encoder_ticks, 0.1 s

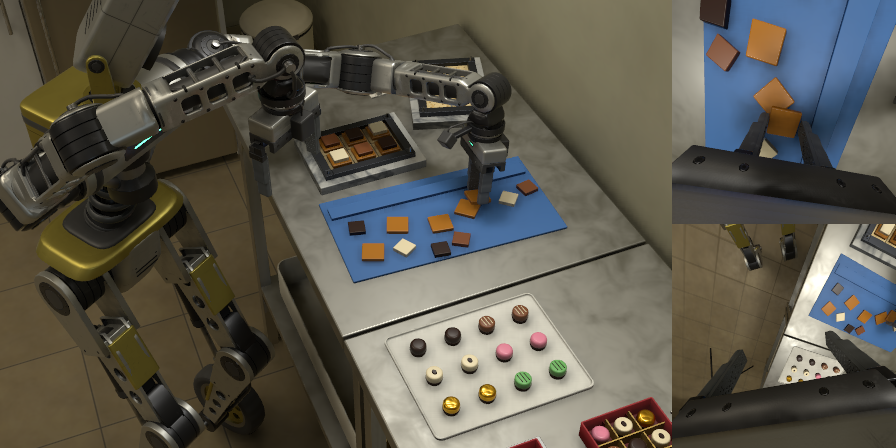R joints 136 4 -105 70 136 -97 63, 403 22 315, 0 0 -100, 0 100 0, 110. L joints 61 50 -41 63 71 -100 55, 524 418 29, 4 -16 -99, -77 62 -14, 42. Torso joints 398. Base. Camera 1203 -876 1329, -45 57 -69, 81 59 -4
3594,2094,859,2844,3598,941,2763,110,2743,2619,1579,2766,2857,906,2670,42,398,0,0,2048

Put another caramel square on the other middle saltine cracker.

3594,2094,859,2844,3598,941,2763,110,2743,2619,1578,2766,2857,906,2669,38,398,0,0,2048
